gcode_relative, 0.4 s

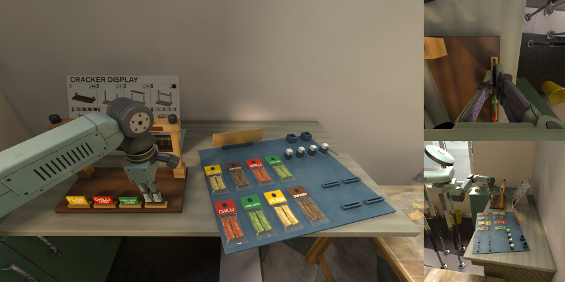R 597 13 73, 0 0 -100, -94 35 0, 4. Base. Head -20 36. Camera 238 -30 493, 76 -28 -59, -34 -94 0

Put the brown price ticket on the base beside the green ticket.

G91 G1 X0.2 Y0.0 Z-11.3 A0.2 B-0.1 C0.0 S0.0
